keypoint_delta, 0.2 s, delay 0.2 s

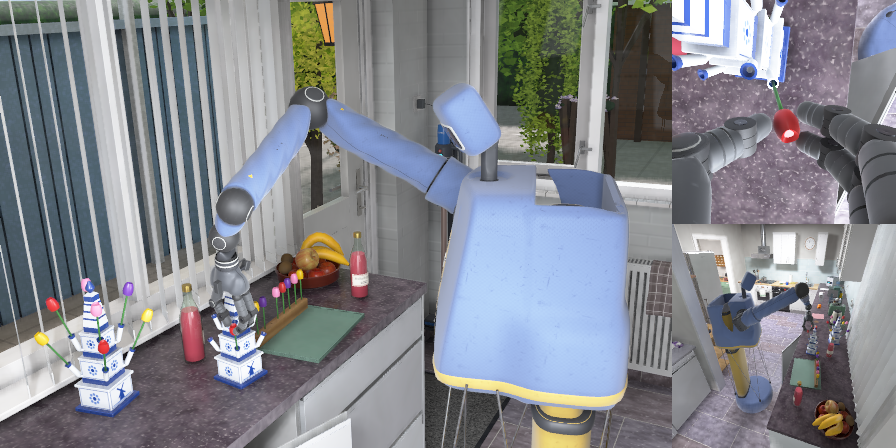R -309 780 1693, -3 98 19, 83 13 -55, 22, tips 0 -23 176, 15 21 178, -15 22 178. Base. Camera 1950, -1 29 96, 100 5 0

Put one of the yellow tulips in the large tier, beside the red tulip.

R531459529480497504506503481t500491500i500510500m500508500
